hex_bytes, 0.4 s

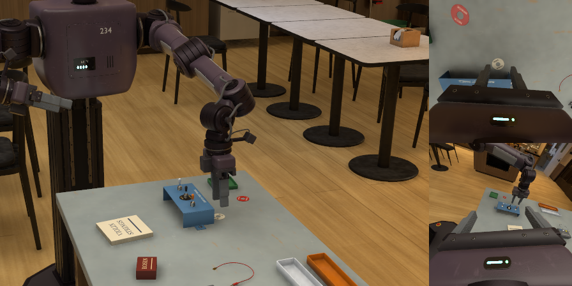R -361 509 1652, 88 34 32, 43 -34 -84, 110. L 30 735 1628, 6 100 -7, 34 -8 -94, 44. Camera 1606, 1 34 94, 100 -2 0

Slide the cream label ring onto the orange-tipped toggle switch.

7FD8007FA8008008000007FE7E08AA8D07C273E995
